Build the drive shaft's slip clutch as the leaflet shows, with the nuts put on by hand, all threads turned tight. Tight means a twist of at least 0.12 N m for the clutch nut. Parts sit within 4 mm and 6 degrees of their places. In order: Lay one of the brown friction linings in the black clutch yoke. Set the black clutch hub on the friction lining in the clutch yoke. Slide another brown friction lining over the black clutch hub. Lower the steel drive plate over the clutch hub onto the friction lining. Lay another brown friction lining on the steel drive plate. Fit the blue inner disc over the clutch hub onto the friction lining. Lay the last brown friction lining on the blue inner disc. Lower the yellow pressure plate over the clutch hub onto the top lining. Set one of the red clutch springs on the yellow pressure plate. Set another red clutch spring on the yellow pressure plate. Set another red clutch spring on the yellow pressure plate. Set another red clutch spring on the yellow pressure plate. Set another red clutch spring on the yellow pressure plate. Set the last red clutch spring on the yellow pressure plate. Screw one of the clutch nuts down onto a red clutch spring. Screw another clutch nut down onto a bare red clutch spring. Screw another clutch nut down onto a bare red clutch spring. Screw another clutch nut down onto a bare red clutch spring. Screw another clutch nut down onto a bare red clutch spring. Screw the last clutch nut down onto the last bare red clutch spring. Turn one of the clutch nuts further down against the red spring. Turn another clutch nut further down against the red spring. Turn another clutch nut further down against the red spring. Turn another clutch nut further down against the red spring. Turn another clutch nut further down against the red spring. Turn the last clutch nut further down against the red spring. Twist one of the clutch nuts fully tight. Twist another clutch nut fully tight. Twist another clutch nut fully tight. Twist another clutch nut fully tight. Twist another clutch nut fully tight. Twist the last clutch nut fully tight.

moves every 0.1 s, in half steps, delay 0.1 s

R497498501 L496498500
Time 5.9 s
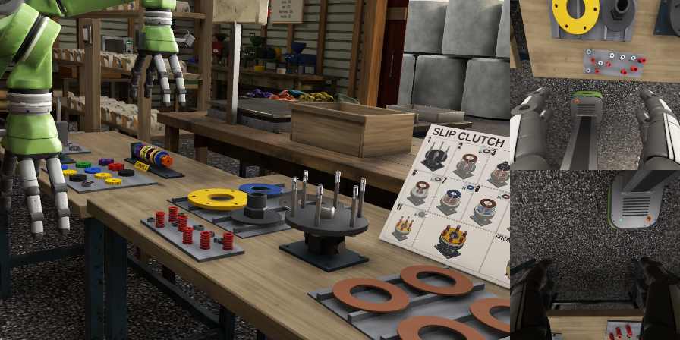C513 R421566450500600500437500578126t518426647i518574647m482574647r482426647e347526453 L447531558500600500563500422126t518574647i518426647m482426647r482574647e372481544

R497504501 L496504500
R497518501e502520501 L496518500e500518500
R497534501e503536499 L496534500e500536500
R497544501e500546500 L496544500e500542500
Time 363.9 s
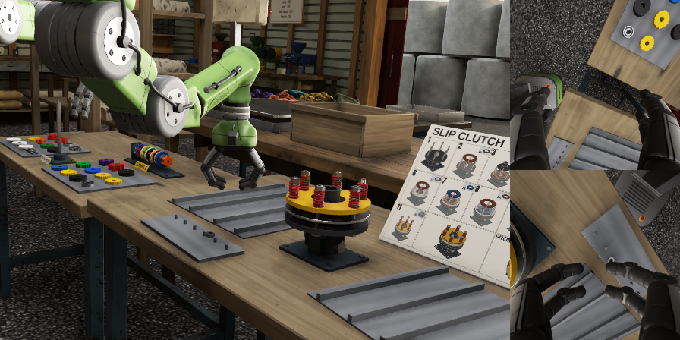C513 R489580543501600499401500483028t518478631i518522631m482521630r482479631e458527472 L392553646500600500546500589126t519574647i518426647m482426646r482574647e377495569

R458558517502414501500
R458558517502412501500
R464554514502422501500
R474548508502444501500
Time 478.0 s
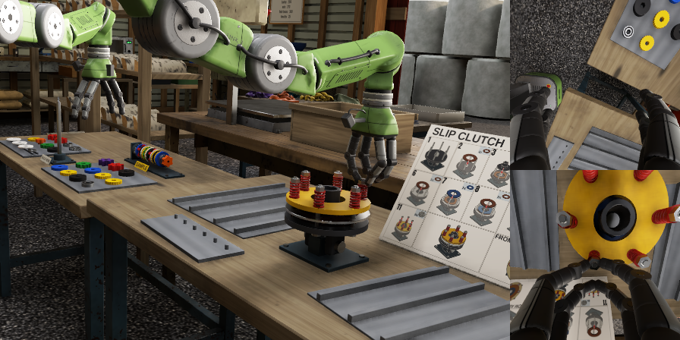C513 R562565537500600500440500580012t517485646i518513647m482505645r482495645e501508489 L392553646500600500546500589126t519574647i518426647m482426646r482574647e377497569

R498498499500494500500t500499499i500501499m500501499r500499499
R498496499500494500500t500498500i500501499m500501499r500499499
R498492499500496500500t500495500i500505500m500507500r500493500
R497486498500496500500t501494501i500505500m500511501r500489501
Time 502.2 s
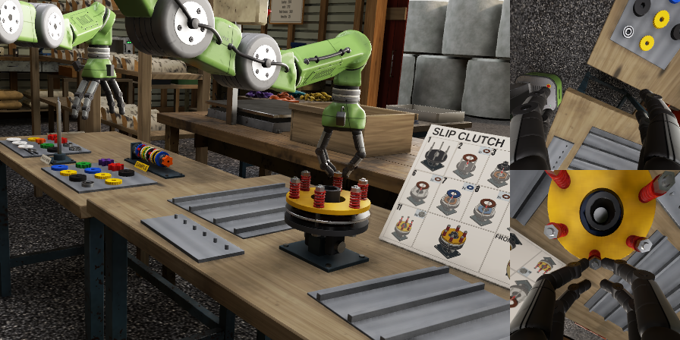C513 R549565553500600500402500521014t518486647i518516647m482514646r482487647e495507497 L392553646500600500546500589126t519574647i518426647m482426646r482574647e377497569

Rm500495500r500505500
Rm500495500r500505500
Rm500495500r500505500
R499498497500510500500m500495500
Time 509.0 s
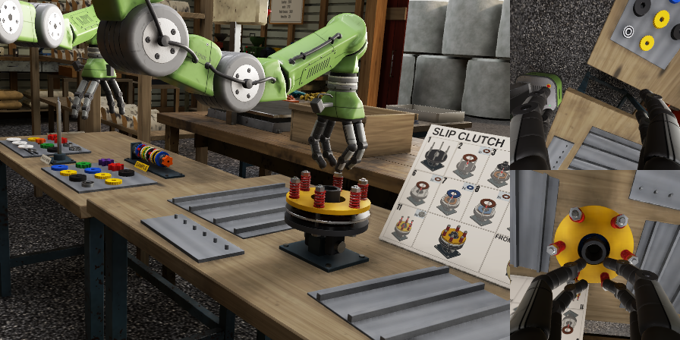C513 R542558532501600501417500556024t518480647i518520646m482519646r482480647e485517481 L392553646500600500546500589126t519574647i518426647m482426646r482574647e377497569

R461510434497422501500
R469520445499438502500
R481536469499466502500
R494536487498486499500
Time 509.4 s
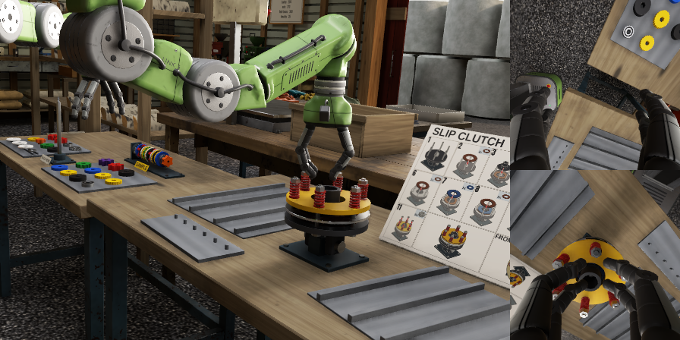C513 R535561520500600501401500511024t518480647i518520646m482519646r482480647e477520472 L392553646500600500546500589126t519574647i518426647m482426646r482574647e377497569

R498522496
Re501490503
hold
hold
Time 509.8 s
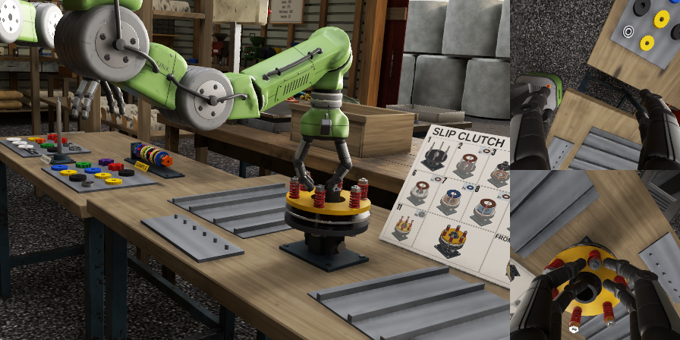C513 R535565519501600500400501507024t518480647i518520646m482519646r482480647e476521472 L392553646500600500546500589126t519574647i518426647m482426646r482574647e377497569

hold
hold
R501498498501500503500t500506500i500496500m500495500r500506500
hold
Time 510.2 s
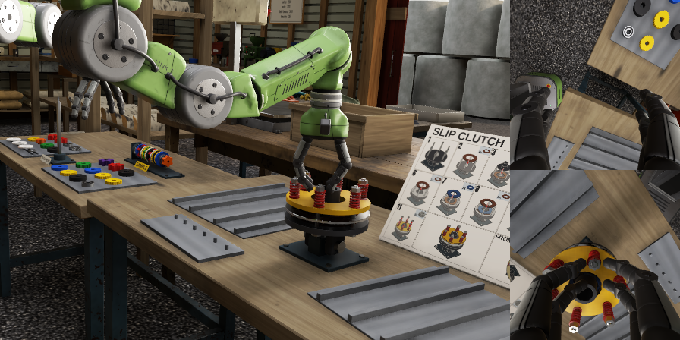C513 R535565519501600500400501507023t518480647i518520646m482519646r482480647e476521472 L392553646500600500546500589126t519574647i518426647m482426646r482574647e377497569

Rt500506500i500496500
Ri500495500m500495500r500506500
Rt500500499i500500501m500495500r500506500
Rr500506500
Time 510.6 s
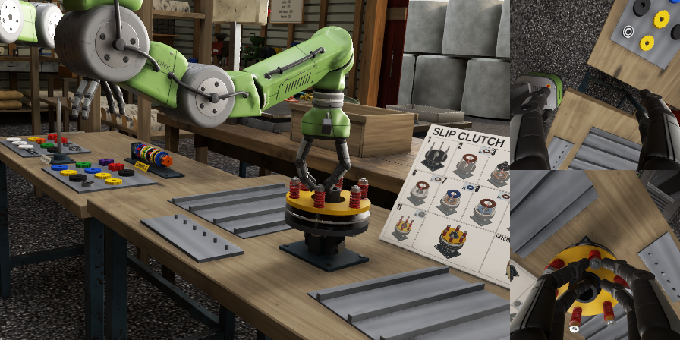C513 R535565519500600500400500507015t518485647i518516647m482514647r482487647e477520472 L392553646500600500546500589126t519574647i518426647m482426646r482574647e377497569

Ri500501499m500495500r500506499
Ri500500499m500495500r500506500
Rm500495500
R499498497500502500500m500497500r500501500
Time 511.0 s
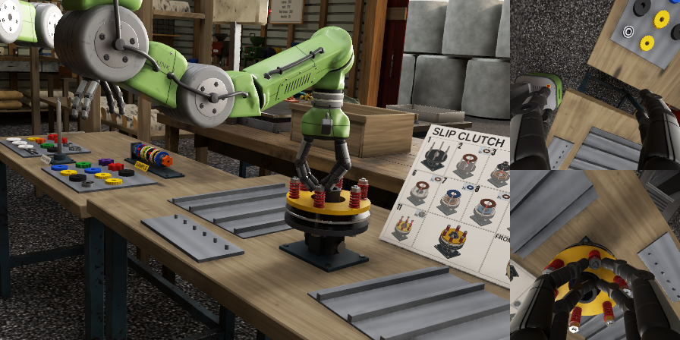C513 R535565519500600500400500507016t518485646i518517647m482508647r482494647e477521472 L392553646500600500546500589126t519574647i518426647m482426646r482574647e377497569

R499498497500510500500t500512495i500482493m500483491r500517490
R501498498500520500500t500524488i500465481m500467478r500533477
R502498497500524500500t500532480i500456469m500458465r500542464
R502498497500524500500i500458471m500459467r500541466
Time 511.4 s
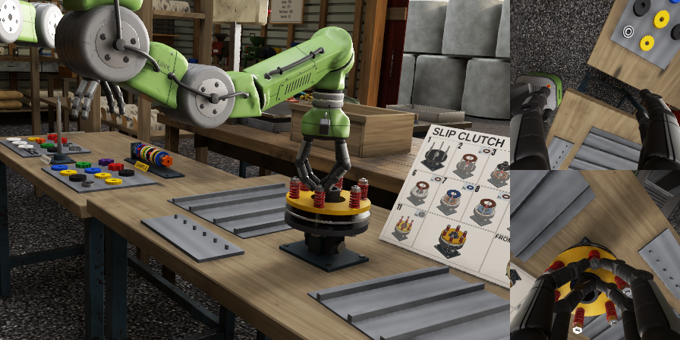C513 R535565519500600500401500517011t518486646i518513645m482506646r482496646e477521472 L392553646500600500546500589126t519574647i518426647m482426646r482574647e377497569

R504498498500524500500m500459467
R502498497500524500500t500531481
R502496497500526500500i500458471
R502496497500524500500
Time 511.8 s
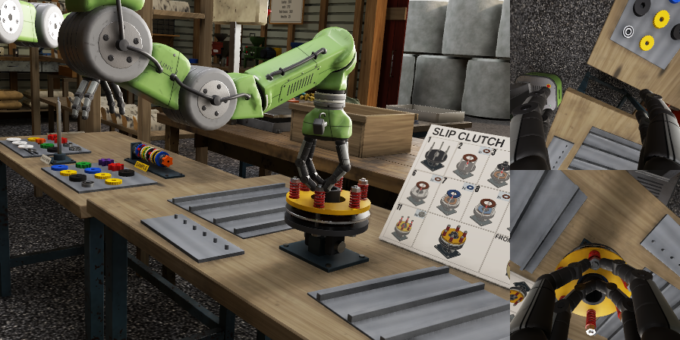C513 R536565519499600500406500534010t518487645i518513645m482505645r482496645e478522472 L392553646500600500546500589126t519574647i518426647m482426646r482574647e377497569

R501498498500514500500
hold
hold
hold
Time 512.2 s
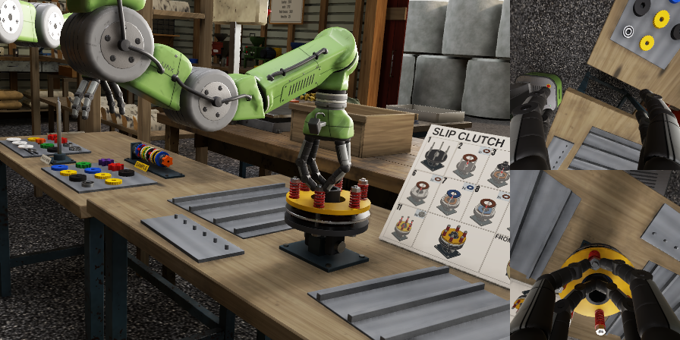C513 R536565519499600500409499543010t518487645i518513645m482505645r482496645e478522472 L392553646500600500546500589126t519574647i518426647m482426646r482574647e377497569

R499498497500502500500
R499498497500512500500
R502498497500520500500
R502498497500524500500
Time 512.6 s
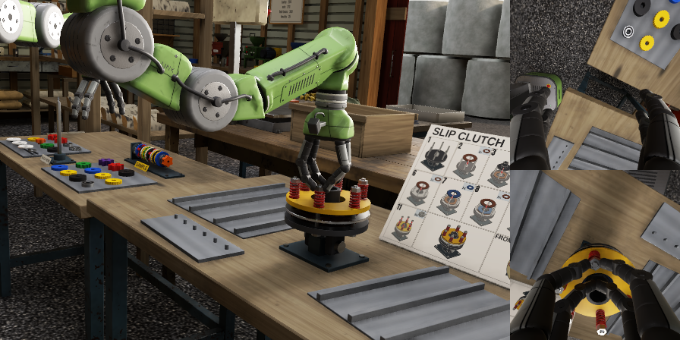C513 R537565519499600500412499548010t518487645i518513645m482505645r482496645e478522472 L392553646500600500546500589126t519574647i518426647m482426646r482574647e377497569

R502496497500526500500
R502498497500528500500
R502498497500526500500
R502498497500526500500
